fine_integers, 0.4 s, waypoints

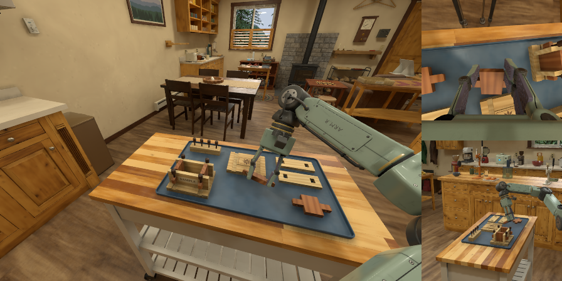R 611 -64 1006, -40 26 -88, 21 96 19, 49. Base. Camera 244 18 1365, 82 17 -55, 20 -98 0
61144,-6447,100575,-2271,-26725,-3206,4919,0,0,0

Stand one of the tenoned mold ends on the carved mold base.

67389,-2087,102575,-4828,-23010,-5252,4483,-24,-30,-1
